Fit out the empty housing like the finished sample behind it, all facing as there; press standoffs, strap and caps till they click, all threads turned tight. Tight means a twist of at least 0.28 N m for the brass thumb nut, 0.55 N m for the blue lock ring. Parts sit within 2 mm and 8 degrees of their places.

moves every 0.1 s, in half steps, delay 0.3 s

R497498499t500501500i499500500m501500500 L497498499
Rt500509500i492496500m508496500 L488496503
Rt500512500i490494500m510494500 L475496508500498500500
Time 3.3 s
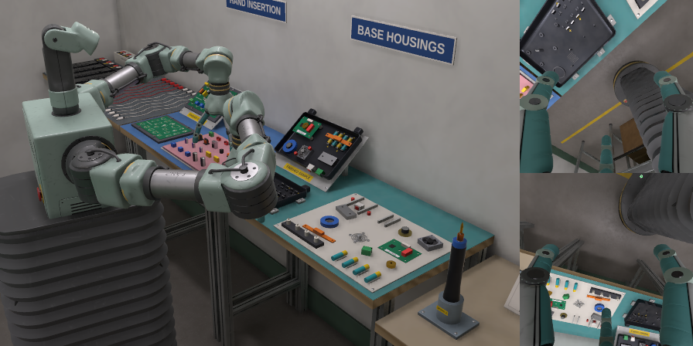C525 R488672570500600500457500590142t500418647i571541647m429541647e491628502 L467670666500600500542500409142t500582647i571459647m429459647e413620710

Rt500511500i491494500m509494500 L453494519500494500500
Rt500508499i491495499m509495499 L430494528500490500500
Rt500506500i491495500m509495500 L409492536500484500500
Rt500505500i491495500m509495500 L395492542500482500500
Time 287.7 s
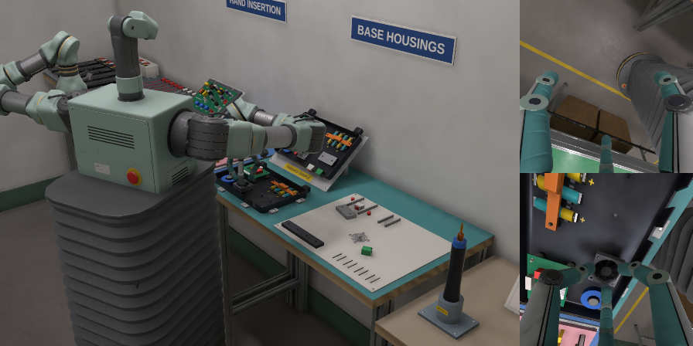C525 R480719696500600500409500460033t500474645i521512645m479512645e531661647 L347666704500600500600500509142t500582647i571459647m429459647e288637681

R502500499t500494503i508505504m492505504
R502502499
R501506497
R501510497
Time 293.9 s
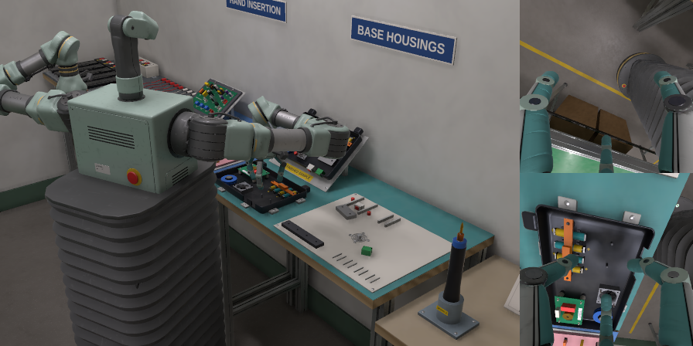C525 R501713678500600500404500472070t500449647i533519640m465520642e547656625 L347666704500600500600500509142t500582647i571459647m429459647e288637681

R559498446500508500500t500512488i492495499m509495499
R559498446500508500500t500512490i495497499m505497499
R558498444500510500500t500509495i496497500m505497500
R558498444500510500500t500507498
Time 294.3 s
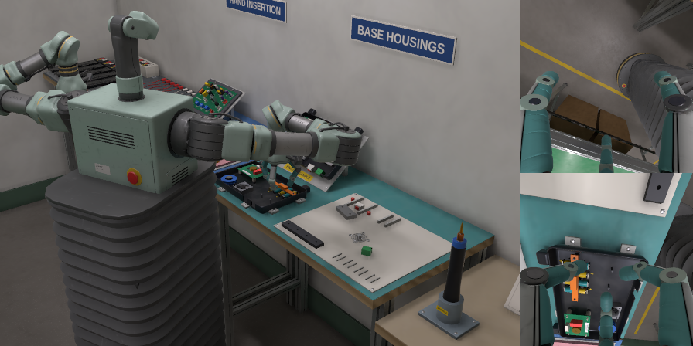C525 R512713668500600500403500477041t500464638i521513633m478513633e552655610 L347666704500600500600500509142t500582647i571459647m429459647e288637681

R558498444498510501500t500505500m502499500
R559498446498508501500t500505500i499500500
R559498446500508500500t500503500
R559498446499508498500t500504499i496498498m504498498
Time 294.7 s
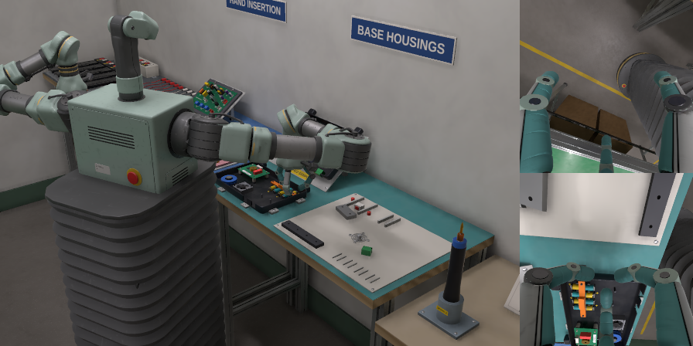C525 R522713658500600500401500483028t500475633i518510633m482510633e555653595 L347666704500600500600500509142t500582647i571459647m429459647e288637681

R558498444499510498500t500502500i500500499m500500499
R558498444500510500500t500502499i497498498m503498498
R559498446500510500500t500501501i502501501m499501501
R559498446500508500500t500501500
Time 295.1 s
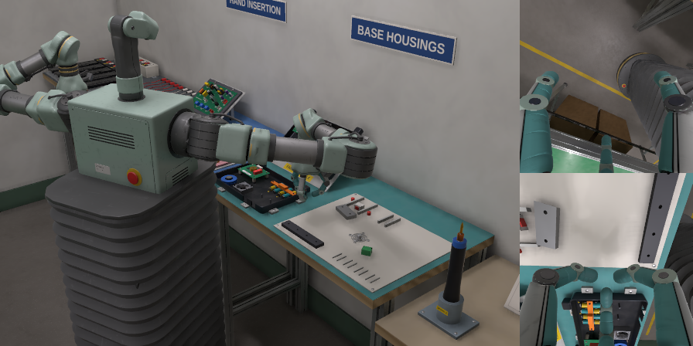C525 R534713648500600500401500489022t500479632i516509632m484509632e556650582 L347666704500600500600500509142t500582647i571459647m429459647e288637681

R557498447500508500500i502501501
R556496445502508499500
R557496447502508499500
R558498444500508500500
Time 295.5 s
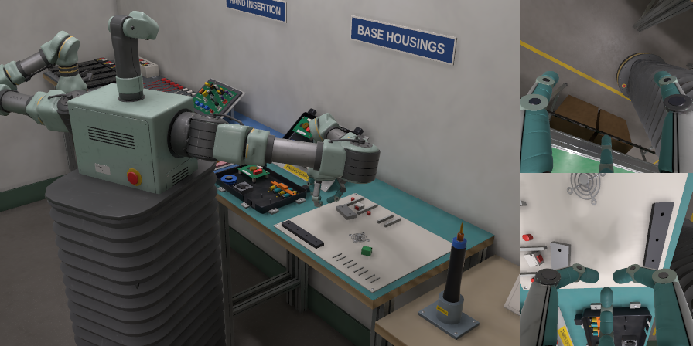C525 R544713638500600500400500494023t500480632i517510632m483510633e554647569 L347666704500600500600500509142t500582647i571459647m429459647e288637681

R558498444500508500500
R557502447499508498500
R555508448499508498500
R549518454
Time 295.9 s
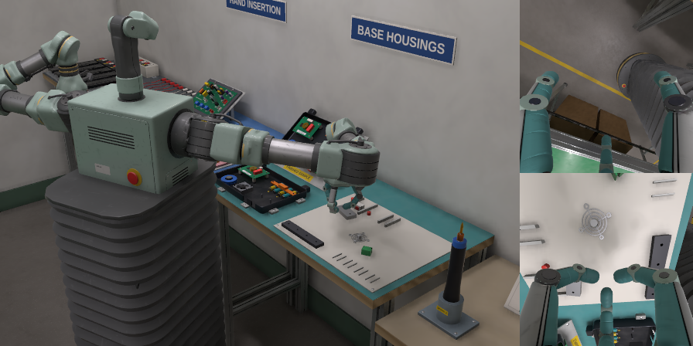C525 R555713628500600500400500500023t500480632i517510632m483510633e552643559 L347666704500600500600500509142t500582647i571459647m429459647e288637681

R540530462500504500500
R526538473500504500500
R516540484
R507532491
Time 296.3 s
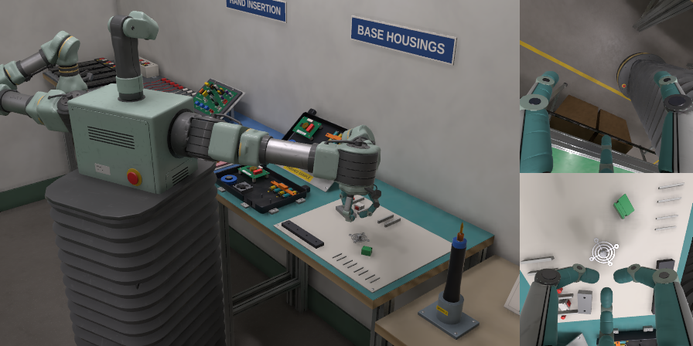C525 R565716620500600500400500504023t500480632i517510632m483510633e550641553 L347665704500600500600500509142t500582647i571459647m429459647e288637681

R501524497500502500500
R499514498
R497506499
hold
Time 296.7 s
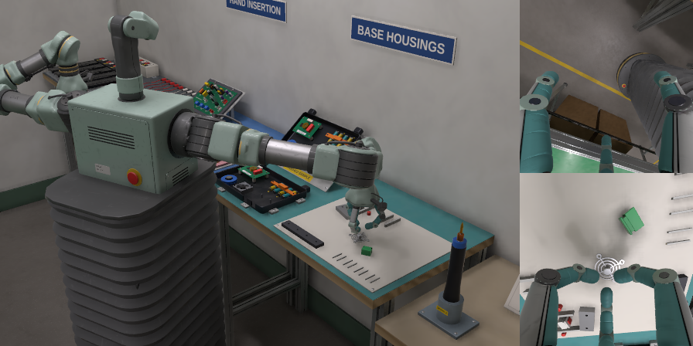C525 R567723618500600500400500505023t500480632i517510632m483510633e550642553 L347665704500600500600500509142t500582647i571459647m429459647e288637681

hold
hold
hold
hold
hold
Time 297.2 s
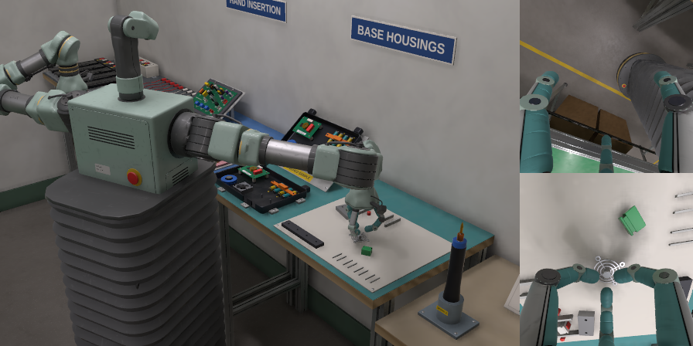C525 R567724618500600500400500506023t500480632i517510632m483510633e550642553 L347665704500600500600500509142t500582647i571459647m429459647e288637681

R498498501
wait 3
R496504498502500499500
R496510498
R496516498
R499518498
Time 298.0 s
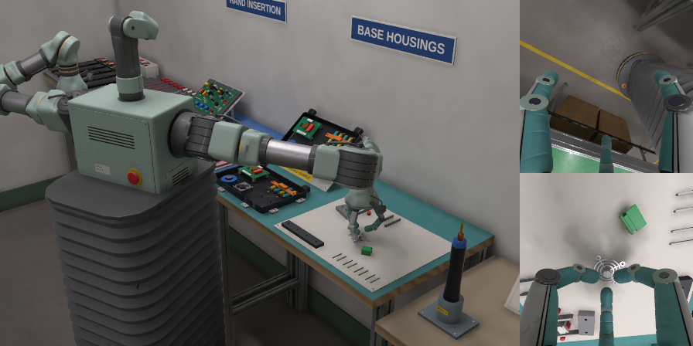C525 R567725618500600500400500506023t500480632i517510632m483510633e550642554 L347665704500600500600500509142t500582647i571459647m429459647e288637681

R499520498
R499516498
R499508498
R499502498
